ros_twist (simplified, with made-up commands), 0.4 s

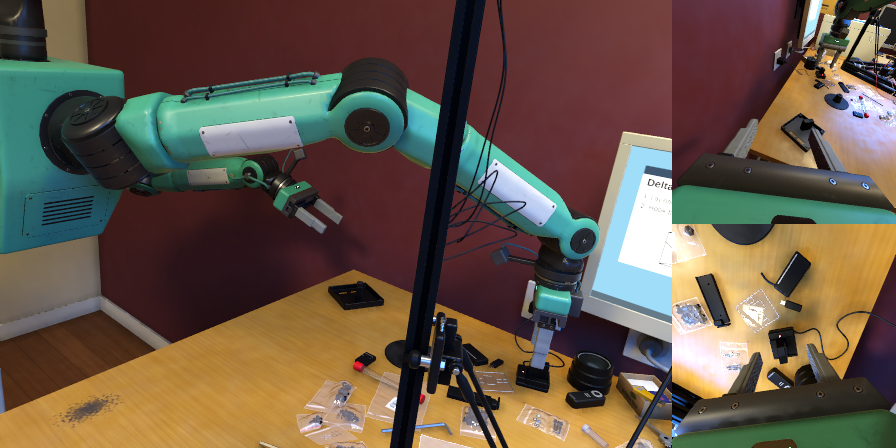R 501 -814 64, 0 0 -100, 94 34 0, 64. L 553 -299 132, 22 -88 -41, -97 -24 0, 74. Camera -332 -1020 509, 74 59 -31, 64 -76 9

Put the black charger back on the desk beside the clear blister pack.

right_twist: {linear: {x: -0.064, y: 0.109, z: 0.144}, angular: {x: 0.02, y: 0.00, z: 0.00}}
right_gripper: {position: 0.064}
left_twist: {linear: {x: 0.000, y: 0.000, z: 0.000}, angular: {x: 0.00, y: 0.00, z: 0.00}}
left_gripper: {position: 0.074}
